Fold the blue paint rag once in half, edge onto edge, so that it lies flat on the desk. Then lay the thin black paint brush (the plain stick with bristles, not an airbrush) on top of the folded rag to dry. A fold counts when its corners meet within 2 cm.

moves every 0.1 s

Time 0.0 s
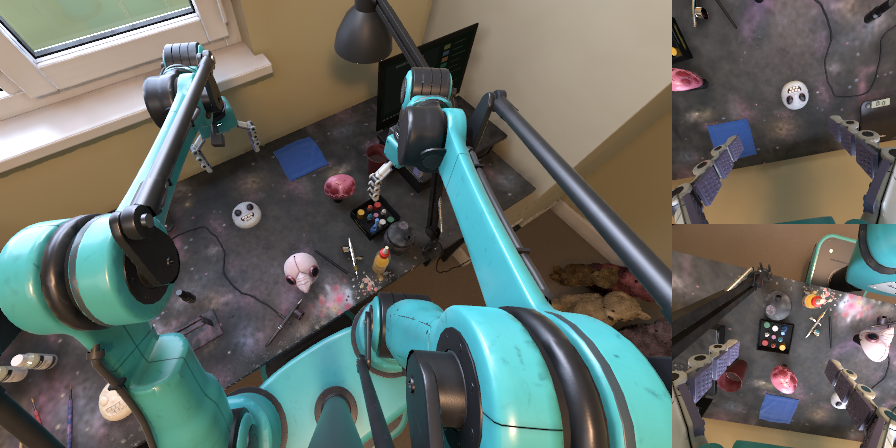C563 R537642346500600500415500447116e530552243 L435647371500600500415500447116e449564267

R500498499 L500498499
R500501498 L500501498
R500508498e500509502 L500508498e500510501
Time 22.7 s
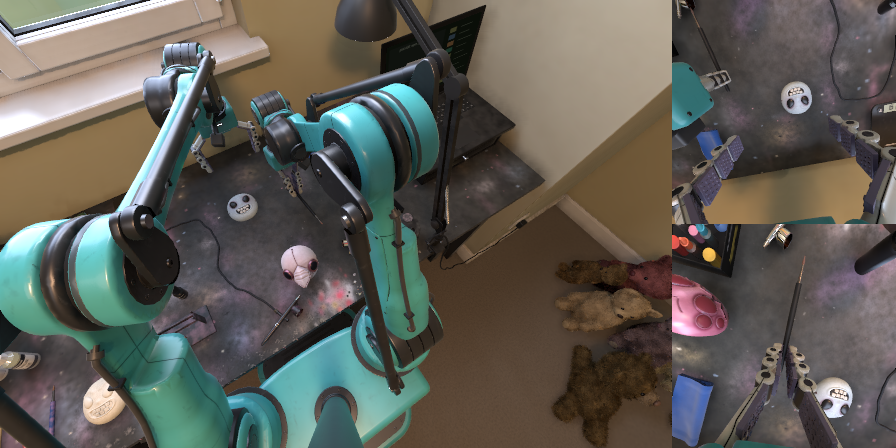C563 R471674368509599487420500440006e511559300 L435647371500600500415500447116e449563266

R490501568502511501500
R493503568502510501500
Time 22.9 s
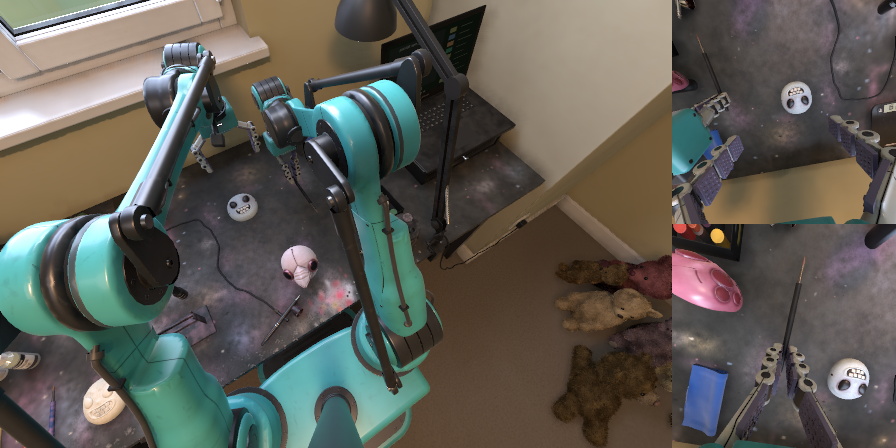C563 R469674380508599487416500446006e509563307 L435647370500600500415500447116e449563266

R497506568
R501508568
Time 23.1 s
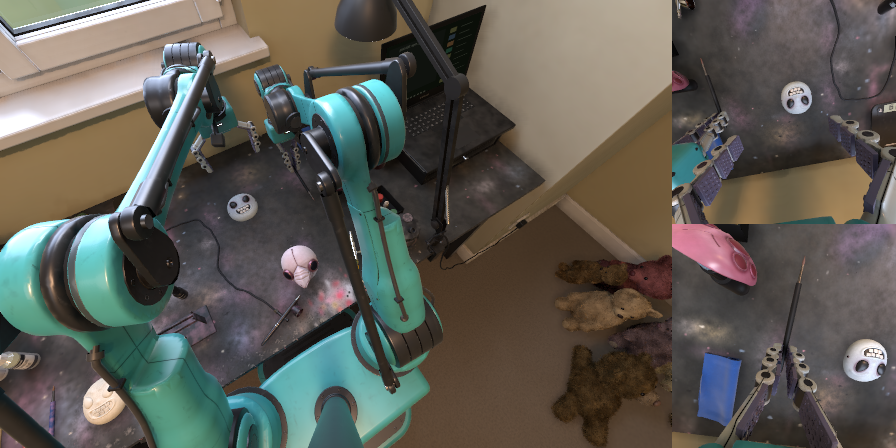C563 R469674388507599487414500449006e507568314 L435647370500600500415500447116e449563266

R504510568
R506512567
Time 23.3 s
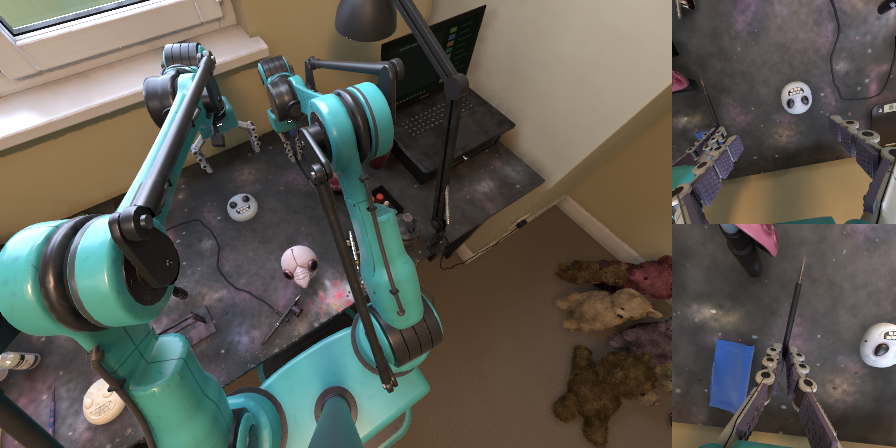C563 R469676402507599487413500450006e506574321 L435647370500600500415500447116e449563266

R508513567
R509513566
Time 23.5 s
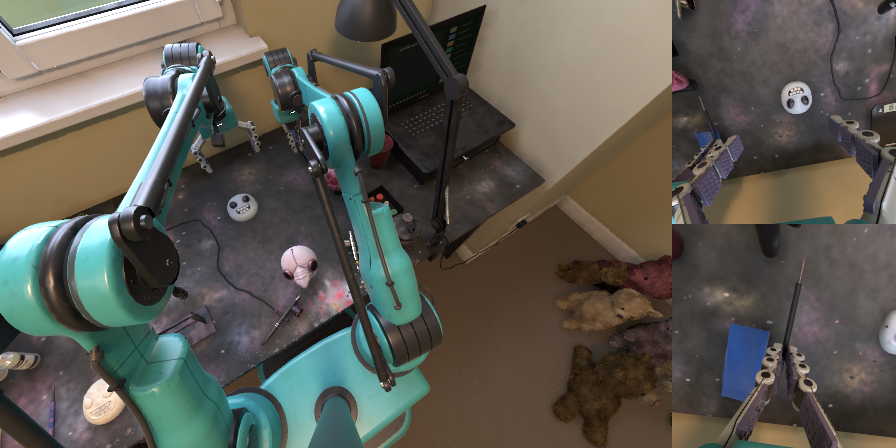C563 R470679413507599487413500451006e505582329 L435647370500600500415500447116e449563266

R509513564
R508513560
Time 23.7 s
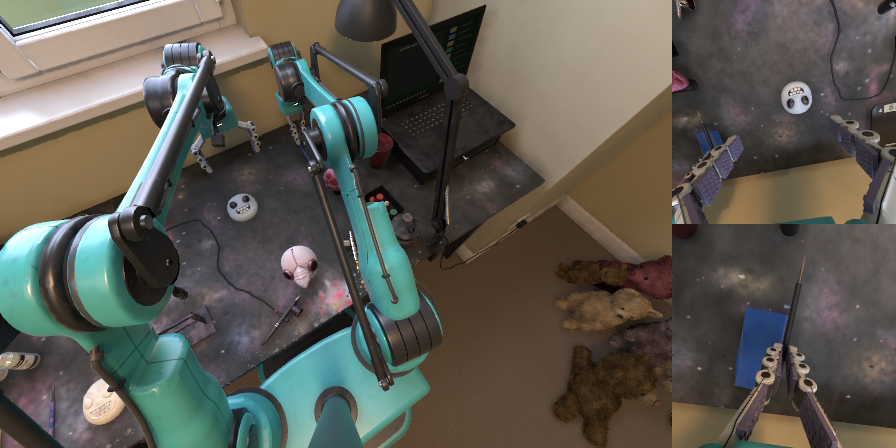C563 R471680422507599487413499451006e505592336 L435647370500600500415500447116e449563266

R507516548
R505519535
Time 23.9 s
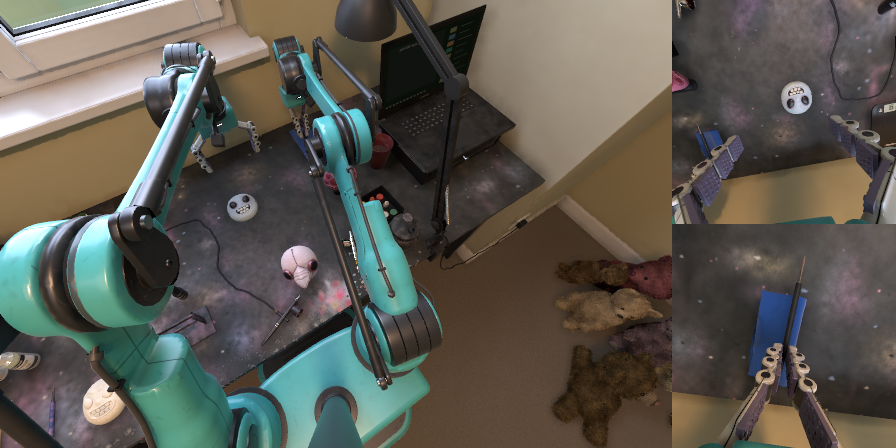C563 R472683432507599487413499451006e504603342 L435647370500600500415500447116e449563266

R503521520
R501519509
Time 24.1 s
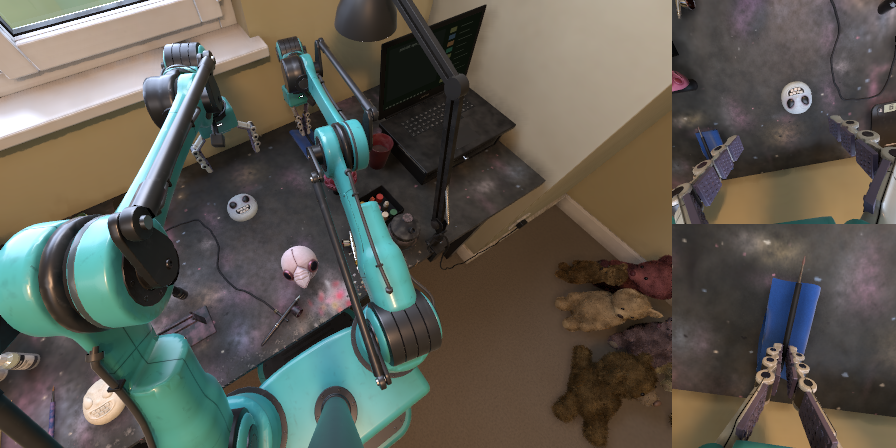C563 R474687438507599487413500451006e504611345 L435647370500600500415500447116e449563265

R499512502
hold
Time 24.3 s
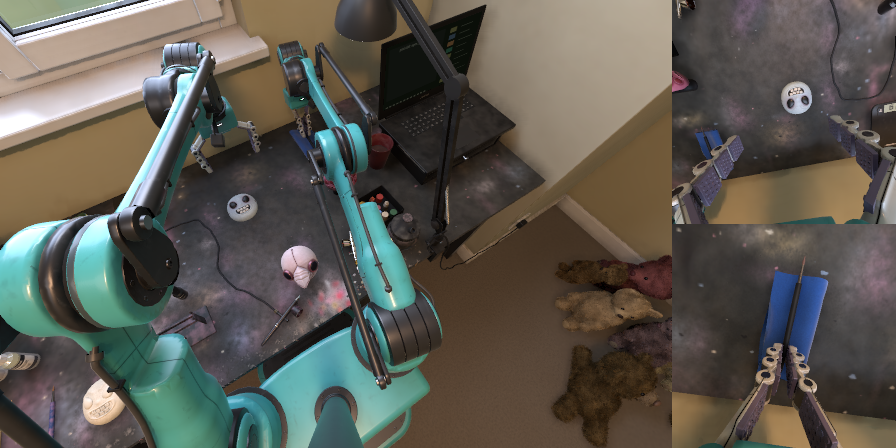C563 R474690439507599488413500451006e504613346 L435647370500600500415500447116e449563266

R499500499
hold
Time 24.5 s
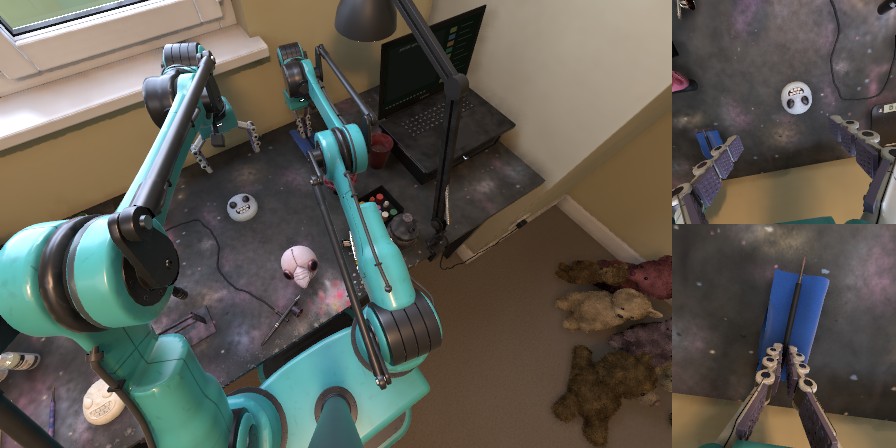C563 R473691439507599488413500450006e504614346 L435647370500600500415500447116e449563266

hold
hold
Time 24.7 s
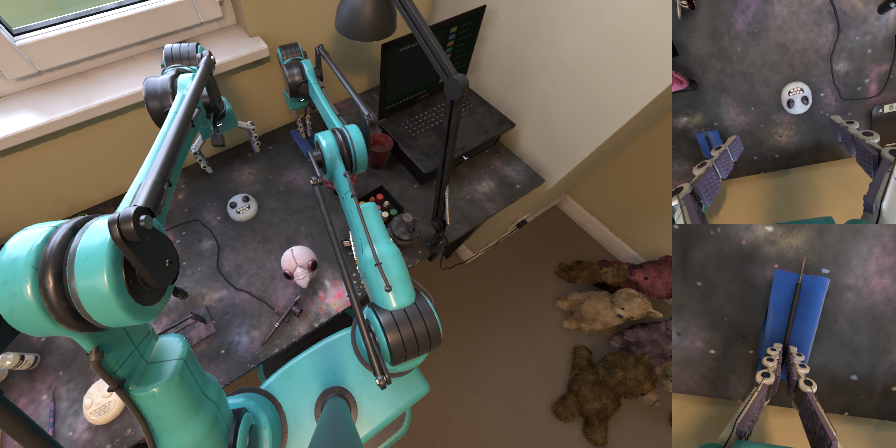C563 R473691439507599488413500450006e504614346 L435647370500600500415500447116e449563266

R500498498500501500517
hold
hold
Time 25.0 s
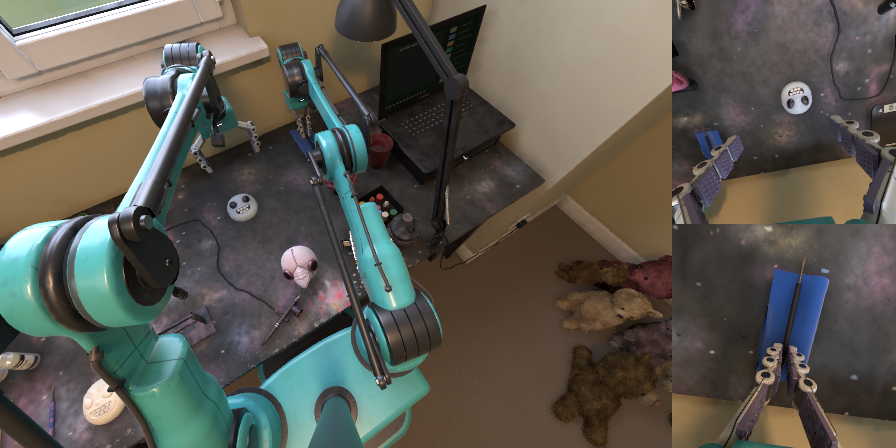C563 R473691439507599488413500451006e504614346 L435647370500600500415500447116e449563266

hold
hold
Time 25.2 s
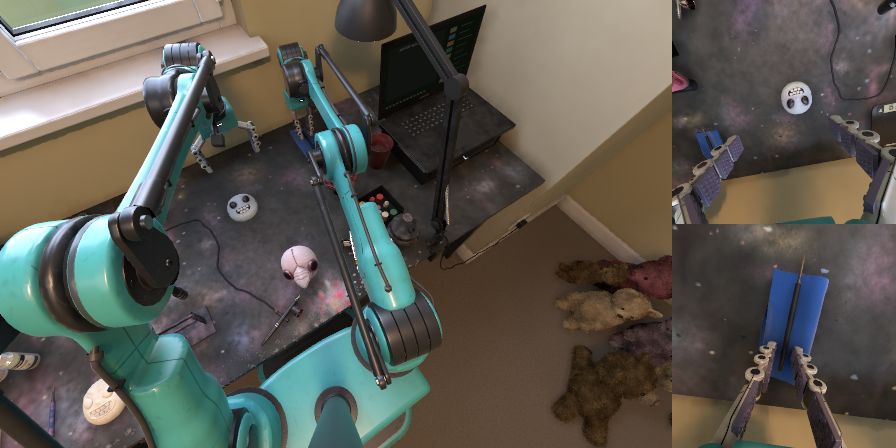C563 R473691439507599488413500451024e504614346 L435647370500600500415500447116e449563266

hold
R500493499500500500509
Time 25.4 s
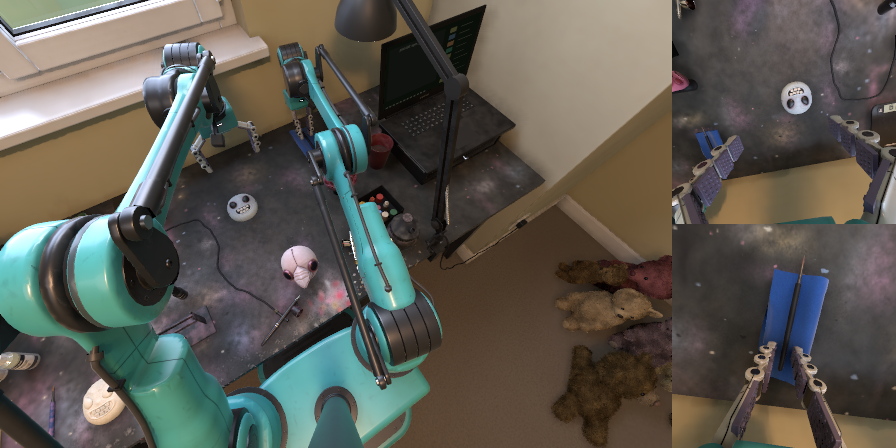C563 R473691439507599488413500451024e504614346 L435647370500600500415500447116e449563266

R500482498
R498470492500500500534
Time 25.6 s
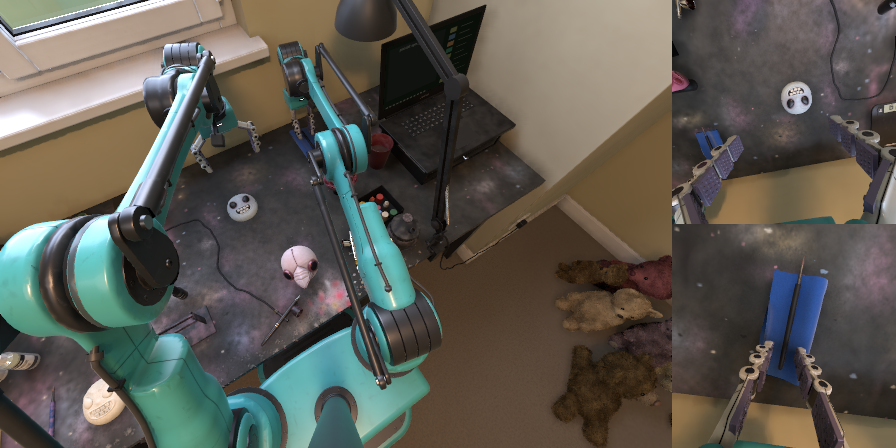C563 R473689439507599488413500451033e504614346 L435647370500600500415500447116e449563266

R495458482
R491455471500499500540
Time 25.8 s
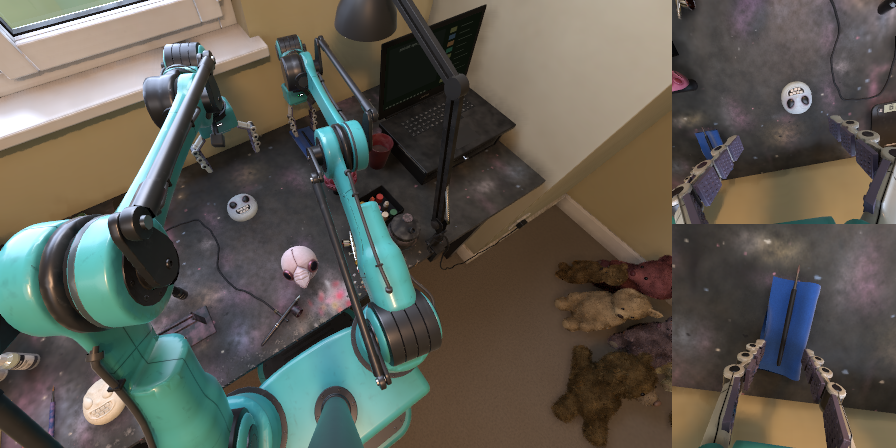C563 R473683437507599488413500451064e504609344 L435647370500600500415500447116e449563265

R489458462500500500537
R489468461500500500536
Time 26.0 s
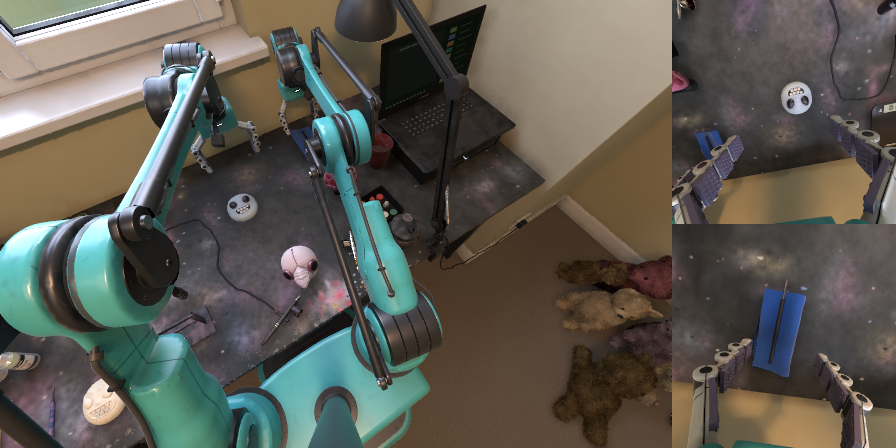C563 R471676432507599488413500451099e504599340 L435647370500600500415500447116e449563266

R491476467
R494485477
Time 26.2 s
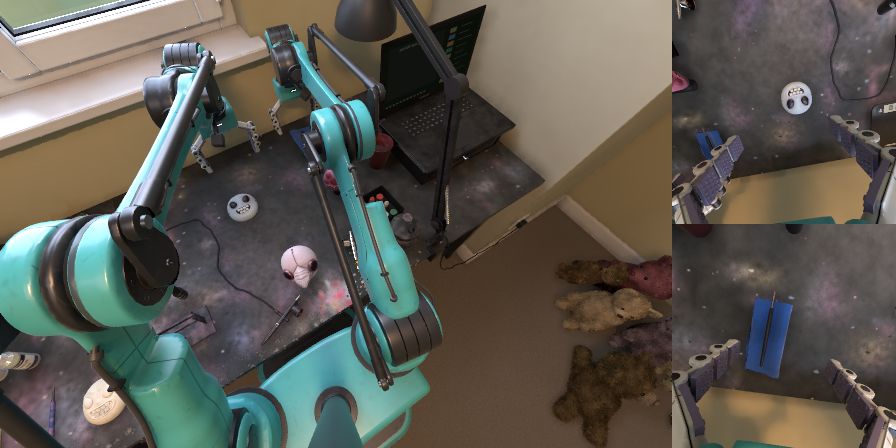C563 R470673427506599488413500451115e504591335 L435647370500600500415500447116e449563266

R497491487
hold
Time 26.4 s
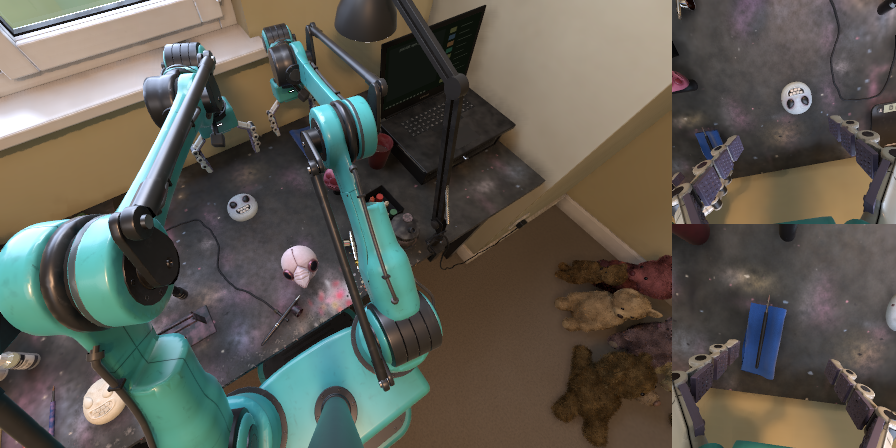C563 R469671424507599488413500451115e504588333 L435647370500600500415500447116e449563266

hold
hold
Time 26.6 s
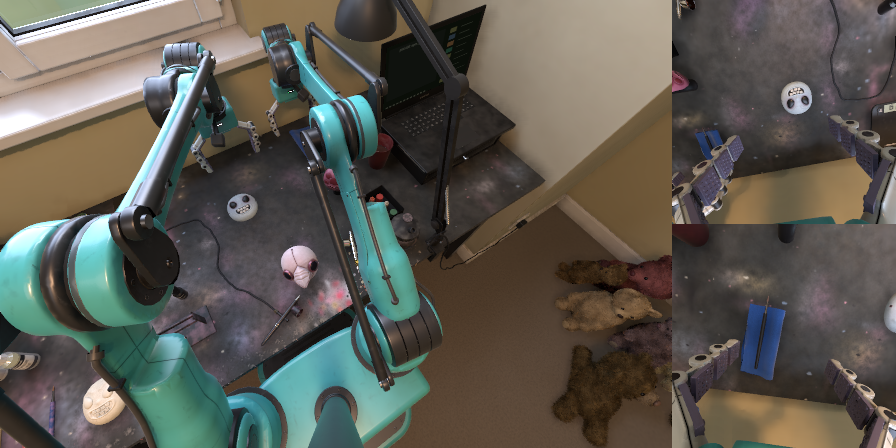C563 R469670423507599488413500451115e504588333 L435647370500600500415500447116e449563266

hold
hold
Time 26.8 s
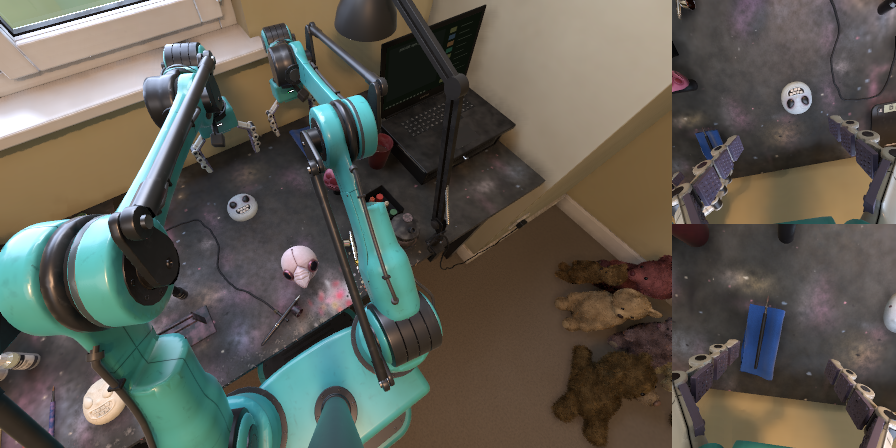C563 R469670423507599488413500451115e504588333 L435647370500600500415500447116e449563266

hold
hold
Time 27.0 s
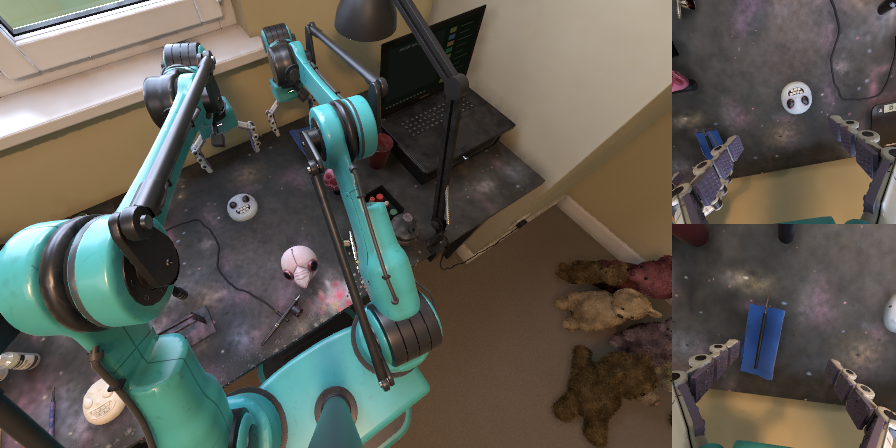C563 R469670423507599488413500451115e504588333 L435647370500600500415500447116e449563266

hold
hold
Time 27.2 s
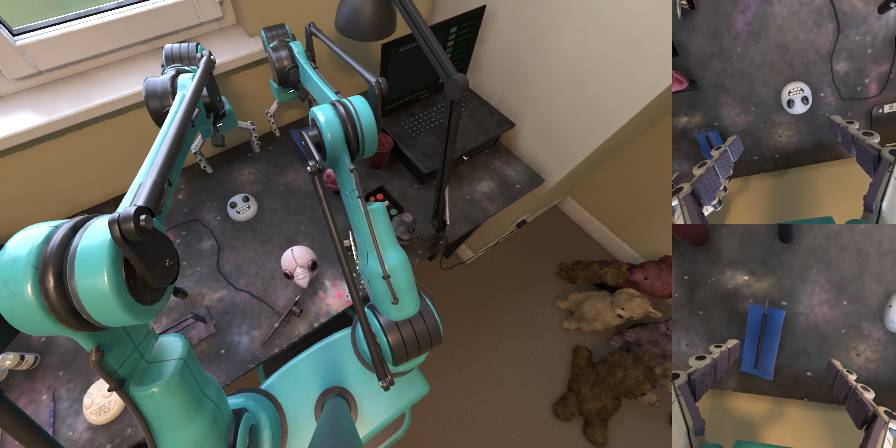C563 R469670423507599488413500451115e504588333 L435647370500600500415500447116e449563266

done
